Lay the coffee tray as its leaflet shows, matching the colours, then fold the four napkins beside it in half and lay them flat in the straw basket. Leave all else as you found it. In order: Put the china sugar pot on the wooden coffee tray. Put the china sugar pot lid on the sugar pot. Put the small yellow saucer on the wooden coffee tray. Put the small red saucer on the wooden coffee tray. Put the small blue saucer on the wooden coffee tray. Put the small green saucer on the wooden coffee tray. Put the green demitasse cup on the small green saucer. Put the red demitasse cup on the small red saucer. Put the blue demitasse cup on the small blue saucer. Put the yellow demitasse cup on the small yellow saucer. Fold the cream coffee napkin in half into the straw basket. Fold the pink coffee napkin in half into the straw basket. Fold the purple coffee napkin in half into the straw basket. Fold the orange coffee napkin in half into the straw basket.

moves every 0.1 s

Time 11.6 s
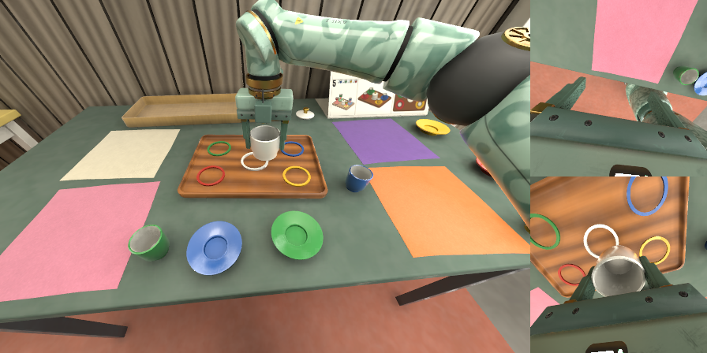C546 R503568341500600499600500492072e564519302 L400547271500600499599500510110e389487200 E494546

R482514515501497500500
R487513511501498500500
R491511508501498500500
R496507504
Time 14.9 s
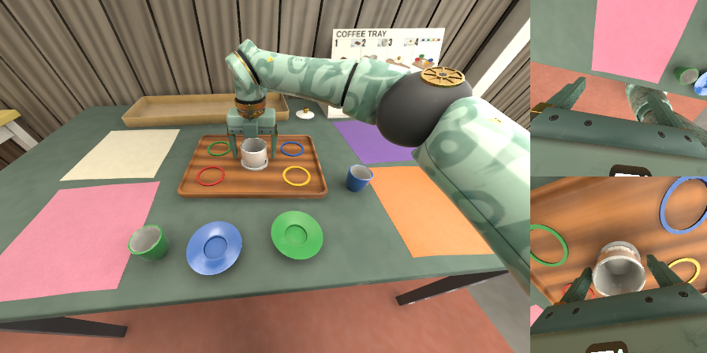C546 R496580347500600500600500496095e553527303 L400547271500600499599500510110e389487199 E494546

R501467499
R502463502501500500495
R511464509503499500500
R521471518506498500495
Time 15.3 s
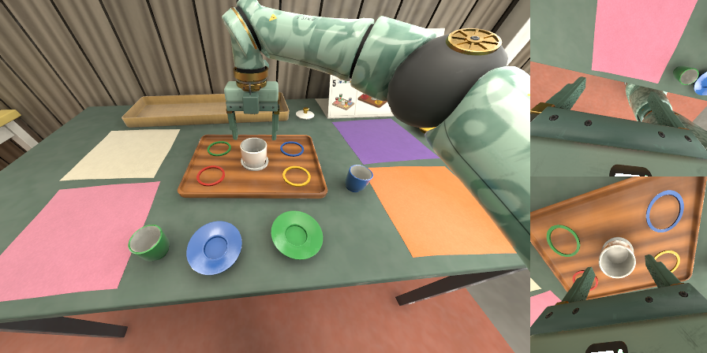C546 R498565349500600502600500497090e553518301 L400547271500600499599500510110e389487200 E494546

R529484526508497501500
R533496530509497501495
R535501531510497500500
R535502531510496500495
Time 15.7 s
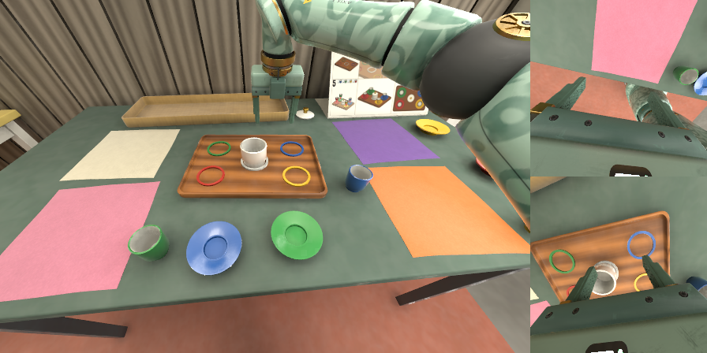C546 R512561362499599515600501501081e563517301 L400547271500600499599500510110e389488199 E494546

R535502532510496500500
R535502532510497500495
R535503530510497500500
R534503528511497501495
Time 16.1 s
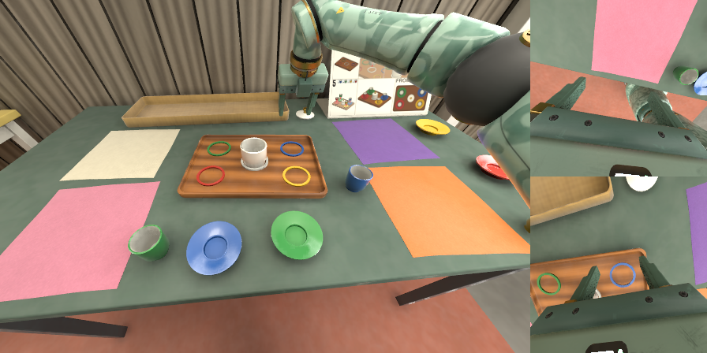C546 R528562376497595530600500507071e572519302 L400547271500600499599500510110e389488200 E494546

R533506523510498501500
R531509516508498500495
R527511510507499500500
R523511506507500501495
